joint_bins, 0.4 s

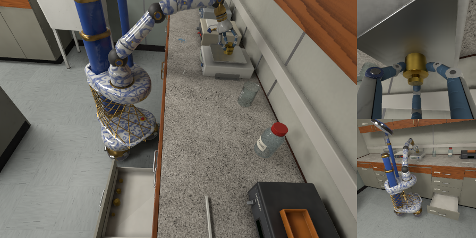R joints -61 37 -9 47 -12 71 -24, 481 505 865, 48 17 -86, 11 96 25, 45, tips 0 -33 146, 26 16 146, -24 14 146. Torso joints 342. Camera 987 -502 1402, -42 51 -75, 71 70 8

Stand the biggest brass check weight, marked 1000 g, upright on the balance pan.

127 127 128 136 127 121 130 54 128 128 128 128 128 128 128 128 128 128
